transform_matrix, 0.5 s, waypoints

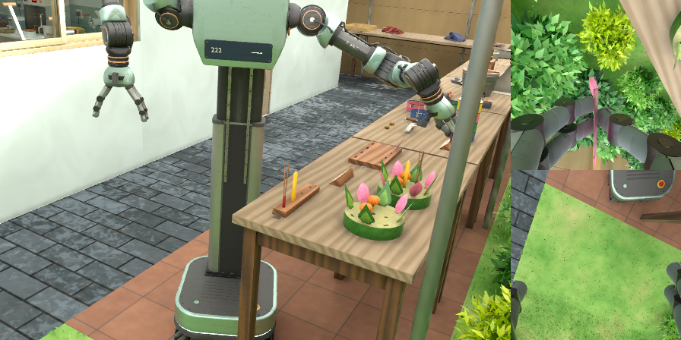R 401 -326 323, 0 0 -100, 0 100 0, 126, tips 0 -75 146, 12 74 147, -12 74 147. L 401 676 329, -16 61 -78, -92 -38 -12, 0, tips 0 8 145, 12 -8 146, -12 -7 147. Base. Camera 1876 128 763, -93 -2 -37, -5 100 6
right matrix: -1.000 -0.001 -0.001 0.401 -0.001 1.000 0.002 -0.326 0.001 0.002 -1.000 0.323; gripper: 0.126; thumb: 0.000 -0.075 0.146; index: 0.012 0.074 0.147; middle: -0.012 0.074 0.147
left matrix: 0.370 -0.916 -0.157 0.401 -0.694 -0.385 0.609 0.676 -0.618 -0.116 -0.778 0.329; gripper: 0.000; thumb: 0.000 0.008 0.145; index: 0.012 -0.008 0.146; middle: -0.012 -0.007 0.147
base: 0.000 0.000 0.000

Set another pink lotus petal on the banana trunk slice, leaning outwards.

right matrix: -1.000 0.000 0.000 0.401 0.000 1.000 0.003 -0.326 0.000 0.003 -1.000 0.323
left matrix: 0.285 -0.958 0.024 0.442 -0.856 -0.244 0.457 0.573 -0.432 -0.150 -0.889 0.200; thumb: 0.000 0.003 0.143; index: 0.012 -0.005 0.145; middle: -0.012 -0.003 0.145
